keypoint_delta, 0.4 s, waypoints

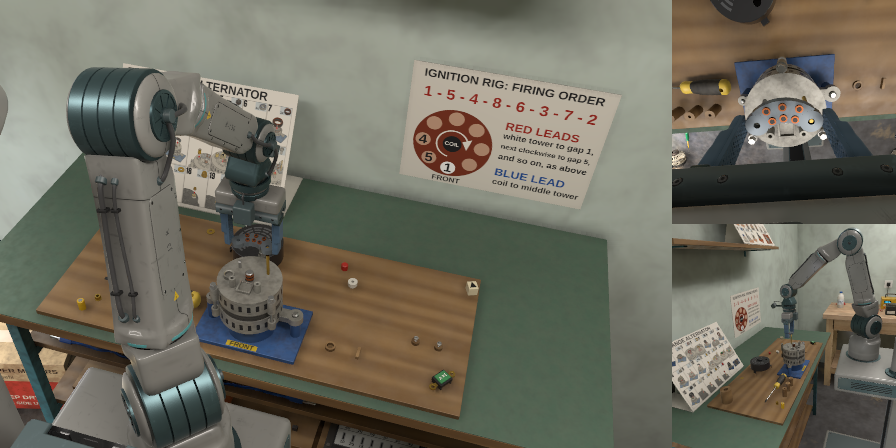R -110 867 913, 0 100 0, 97 0 -25, 78. Base. Camera 1087, 3 67 74, 100 -4 0

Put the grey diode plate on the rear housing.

R501510500512501497486501503 B500500500
